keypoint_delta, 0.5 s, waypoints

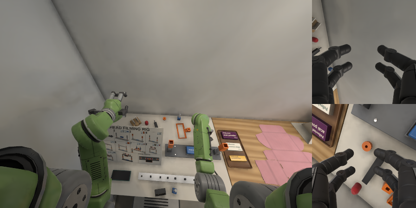R 356 772 345, 42 90 7, -82 41 -39, 35, tips 19 -25 147, 18 25 147, -18 25 146, -18 -25 147. L -168 416 359, 6 50 87, 1 -87 50, 46, tips 19 31 146, 18 -31 146, -18 -30 146, -18 31 147. Base. Camera 1670, 0 77 64, 100 0 0

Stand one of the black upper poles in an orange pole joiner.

R526523525433535506405500548t500499500i500500500m500500500r500500500 L500500500500504498500496503t500499500i500500500m500500500r500500500 B500500500
